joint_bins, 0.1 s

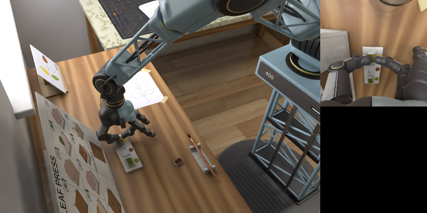R joints -6 52 -34 106 -135 -39 -49, 660 -223 22, -2 1 -100, -99 12 2, 6, tips 0 -17 157, 30 111 168, 0 13 159, -30 107 171. Torso joints 523. Camera 925 460 910, -37 -60 -71, -85 52 1

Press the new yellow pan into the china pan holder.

128 128 128 128 128 128 128 40 128 128 128 128 128 128 128 128 128 128 128 128 128
